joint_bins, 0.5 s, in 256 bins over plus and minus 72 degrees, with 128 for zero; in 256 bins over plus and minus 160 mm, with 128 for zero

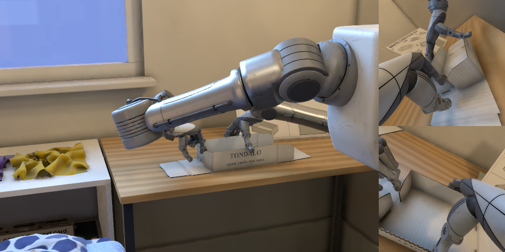R joints 49 7 -53 87 20 -80 72, 656 126 811, -9 25 -96, 100 4 -8, 104, tips 6 -36 117, 25 135 119, 6 134 120, -11 136 115. L joints 39 59 -42 88 118 -47 -64, 665 274 802, 17 -33 -93, -29 88 -37, 20, tips 14 -25 135, 17 -76 136, 7 -47 80, -11 -44 71. Torso joints 675. Base. Camera -709 713 1305, 92 -28 -27, -29 -96 -1

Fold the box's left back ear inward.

128 128 128 128 128 128 128 255 129 131 130 128 128 128 128 128 128 128 128 128 128 128 127 129 128 130 128 50 128 128 128 128 128 127 128 128 128 128 128 128 128 128 128 128
